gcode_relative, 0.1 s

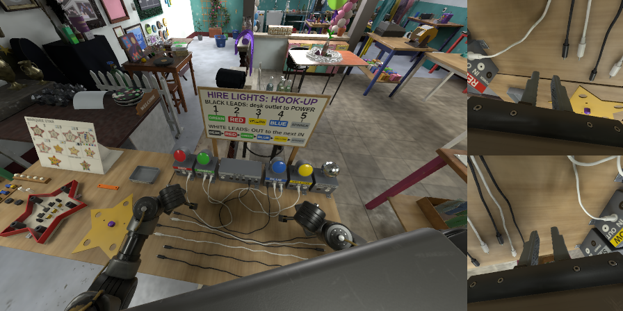R 289 -362 84, 17 -37 -91, 98 -1 19, 21. L 493 189 87, 39 26 -88, -75 65 -14, 21. Base. Camera 127 -17 769, 65 -14 -75, -21 -98 0

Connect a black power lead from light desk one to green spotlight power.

T1 G91 G1 X-11.7 Y-19.3 Z-4.2 A0.6 B1.8 C-3.4 S21.2
T2 G91 G1 X-4.8 Y0.7 Z-4.0 A-0.4 B0.8 C3.0 S21.3
